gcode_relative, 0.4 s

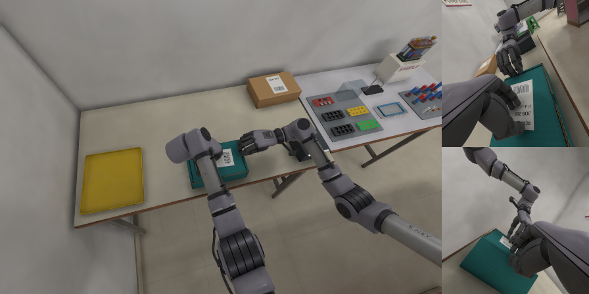R 641 -91 894, 19 64 -75, 21 72 66, 6, tips 19 47 119, 22 67 126, 5 68 125, -13 68 122, -33 68 109. L 677 46 907, 2 -2 -100, -13 99 -2, 30, tips 11 -21 125, 22 -67 125, 5 -67 125, -12 -66 122, -32 -68 110. Base. Camera 386 223 1634, 39 -29 -88, -51 -86 5

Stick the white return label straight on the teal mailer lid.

T1 G91 G1 X-0.2 Y-1.0 Z-0.2 A0.1 B0.4 C-0.3 S16.6
T1 M100 (thumb) -4.0 -18.7 7.0
T2 G91 G1 X4.2 Y22.2 Z11.0 A10.8 B-0.5 C-1.8 S31.4
T2 M100 (thumb) 2.5 -1.2 0.1
T2 M100 (ring) -1.2 -4.0 0.1
T2 M100 (little) -1.4 -3.6 0.0
